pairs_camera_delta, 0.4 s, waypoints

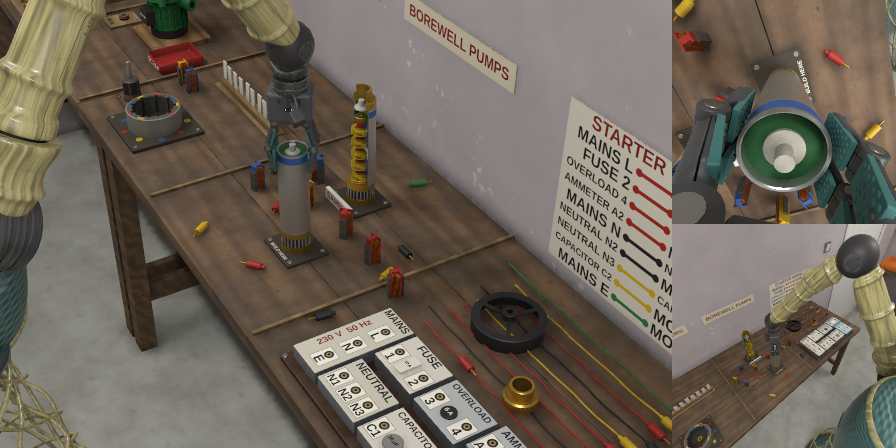R -80 -123 1910, 0 81 59, -100 -5 8, 57. Base. Camera 1248, -1 -80 -59

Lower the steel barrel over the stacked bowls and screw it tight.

position x=+0 y=+0 z=+0 rotation rx=+0.0 ry=+0.7 rz=+0.6 grip=+17 | base forward=+0 left=+0 turn_left=+0.0
